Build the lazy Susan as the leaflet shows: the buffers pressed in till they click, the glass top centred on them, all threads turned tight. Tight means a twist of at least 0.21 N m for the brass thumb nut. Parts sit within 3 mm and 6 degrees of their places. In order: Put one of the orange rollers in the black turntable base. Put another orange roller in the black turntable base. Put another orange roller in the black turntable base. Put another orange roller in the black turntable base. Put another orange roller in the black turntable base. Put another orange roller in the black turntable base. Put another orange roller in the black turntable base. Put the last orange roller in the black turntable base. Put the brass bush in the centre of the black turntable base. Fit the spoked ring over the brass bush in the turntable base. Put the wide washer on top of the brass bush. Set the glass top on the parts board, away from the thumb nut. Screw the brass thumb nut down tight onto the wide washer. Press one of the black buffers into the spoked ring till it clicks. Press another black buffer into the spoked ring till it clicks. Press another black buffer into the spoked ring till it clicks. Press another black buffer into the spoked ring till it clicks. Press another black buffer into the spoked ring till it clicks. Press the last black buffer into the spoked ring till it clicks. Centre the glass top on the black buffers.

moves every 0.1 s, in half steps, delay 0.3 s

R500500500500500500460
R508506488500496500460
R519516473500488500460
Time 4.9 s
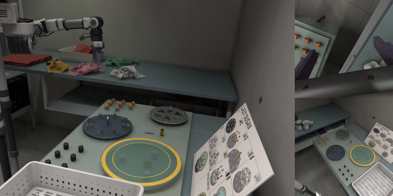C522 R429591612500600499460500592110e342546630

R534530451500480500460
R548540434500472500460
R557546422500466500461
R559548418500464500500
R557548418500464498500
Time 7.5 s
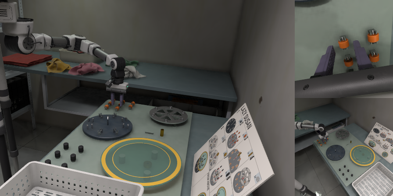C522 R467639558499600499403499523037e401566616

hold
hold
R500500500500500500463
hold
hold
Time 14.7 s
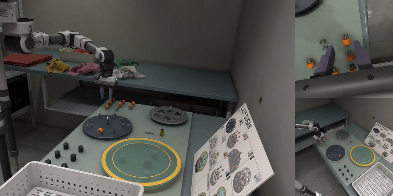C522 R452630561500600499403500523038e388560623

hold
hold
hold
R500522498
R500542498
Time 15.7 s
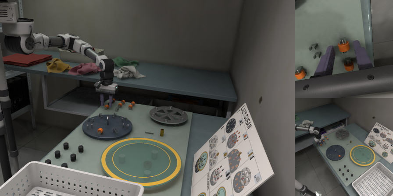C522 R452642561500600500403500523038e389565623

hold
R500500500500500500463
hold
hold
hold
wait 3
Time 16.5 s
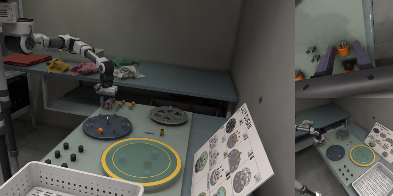C522 R452643561500600500403500523029e389566623

hold
R500472500500496500500
R500442498500490500500
R505420482500482500500
R511416460500474500500
R521440431500470500500
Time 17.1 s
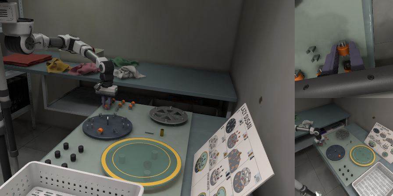C522 R452639561500600500402500521021e389563623

R528472405500472500500e584502453
R532492393500474500500
R534500391498474500500
R534502391498474500500
R532500391500476500500
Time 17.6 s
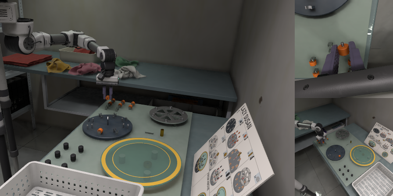C522 R457624545500600500400500497021e405559614

R532500391500476498500
R532500391498474498500
R532500391498474500500
R532502393500474500500
R532510397500474498500
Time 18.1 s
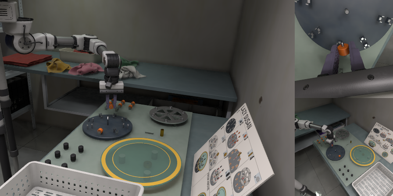C522 R466625516500600500403500474021e427560593

R527520409498474498500
R518530443498480500500
R509534476500486500500e507528476
R502526494e500520496
R500514498
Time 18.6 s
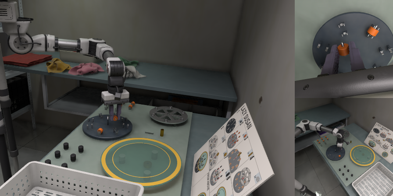C522 R473628489499600500412499452021e438563570

hold
hold
hold
R500514502500498500500
R500526502
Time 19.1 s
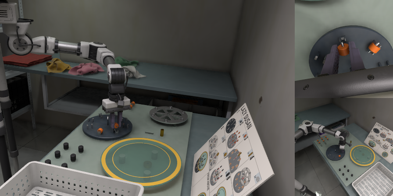C522 R474632487499600500415500448021e438565569

R500526500500500500500
R500520500
R500514500
R500510500
R500506500
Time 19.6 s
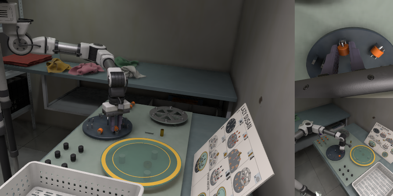C522 R474637488499600500415500447021e438568569

R500506500
hold
hold
R500502500500500500512
hold
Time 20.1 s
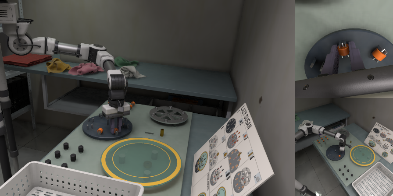C522 R474639488499600500415500447021e438569569

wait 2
R500500500
hold
R500494500500500500505
R500476500500502500500
R500454506500506500500
R499440528500516500500
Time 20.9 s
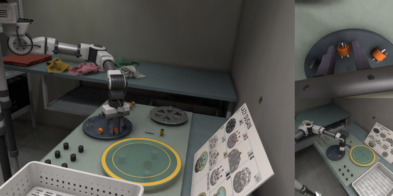C522 R474639488499600500415500447037e438568569

R498440556500524500500
R495462580500526502500
R494486596500524502500
R494500602500524500500
R496502604500524500500e451502576
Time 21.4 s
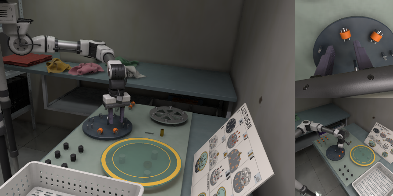C522 R474626496500600500409500459038e435561579

R496500604502522500500e449502570
R494500604502522500500
R494500602500524500500
R494500602500524500500
R494500604500522500500
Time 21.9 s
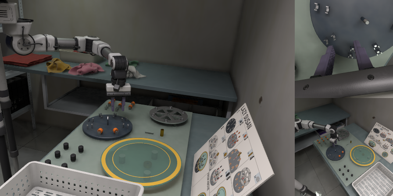C522 R473626523500600500402500480038e422560599

R494500604500522500500
R496500602500522500500
R496502600502524500500
R497514594502524502500
R495526582500524502500
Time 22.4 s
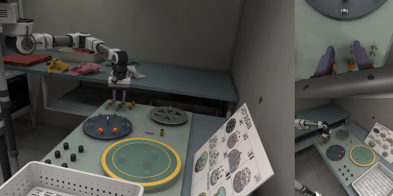C522 R471626548500600499400500499038e408559612

R496532552500520500500e471520515
R499530522500512498500
R500522504500506500500
R500512500
R500506498
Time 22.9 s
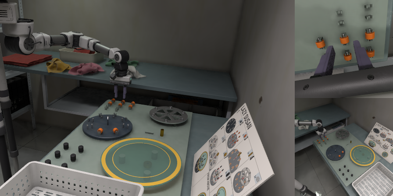C522 R470631570500600499402500521038e396562620

hold
hold
hold
R500522500
R500542500
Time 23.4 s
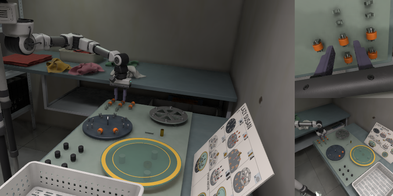C522 R470634570499600499403500523038e396562620

R500544500
R502532500
R500520500
R500512500
R500506502
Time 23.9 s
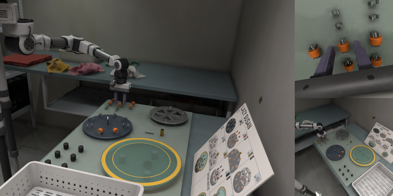C522 R470642570499600499403500523038e397566619

hold
hold
R500500500502500500463
hold
hold
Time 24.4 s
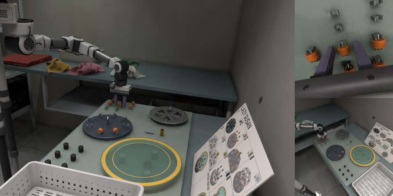C522 R470643571499600499403500523038e397567619

hold
hold
hold
hold
hold
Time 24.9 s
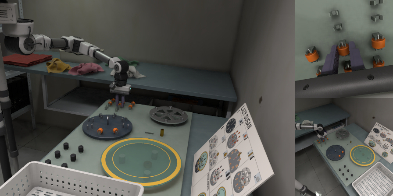C522 R470643571499600500403499523021e397567619

R500474498498504500500
R496450492500510500500
R487440466500518500500
R478446435500526500500
R471466413500530500500
R468486403500528500500e535498479
R466498399500526500500e539508475
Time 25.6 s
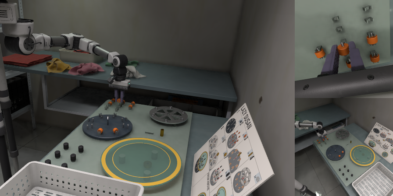C522 R468632563500600500406500535021e398561619

R464500397500526500500
R464498397500526502500
R466498399498526502500
R466496399498526500500
R466496399500526500500
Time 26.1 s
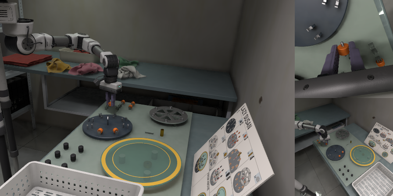C522 R459630539500600501417500555021e406561613

R466496397500526500500
R466498399500526500500e556512434
R466498401498526500500
R467500409498524500500
R476510435500518500500
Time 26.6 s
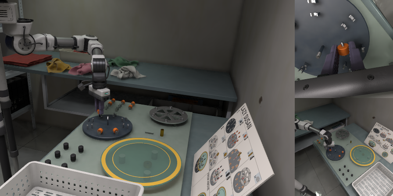C522 R450629512500600500433500574021e422561599

R487518466500514500500
R497516486
R500510496498504500500
hold
R500500500500500500500
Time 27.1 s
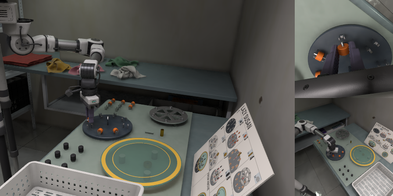C522 R444631495500600500447500585021e432563584

hold
hold
R502514502
R502524502502500500500
R500526500
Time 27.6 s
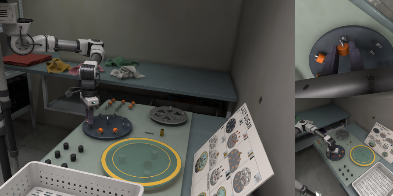C522 R444632495500600500447500585021e432564583

R498520500
R498514500
R500510500
R500508500
hold
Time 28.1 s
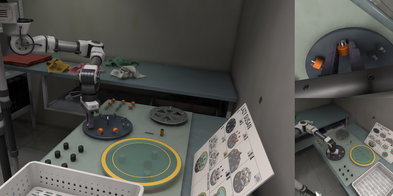C522 R444638495500600501447499585021e432566583

R500502500
hold
hold
R500502500500500500512
hold
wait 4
